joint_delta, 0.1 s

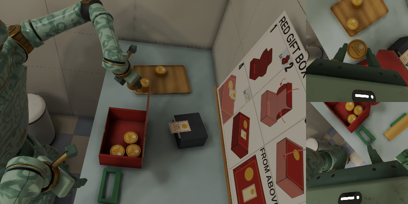R joints 80 58 -25 123 -124 126 -44, 475 -239 199, 25 44 -86, 87 -50 0, 61. L joints 130 28 -103 98 -141 127 75, 589 194 153, 27 40 -87, 81 -58 -2, 56. Torso joints 167. Base. Camera 660 -527 919, 2 63 -77, 99 9 9

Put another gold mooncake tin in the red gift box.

R500500501500500500500500 L468387513429501530577490 B500500500
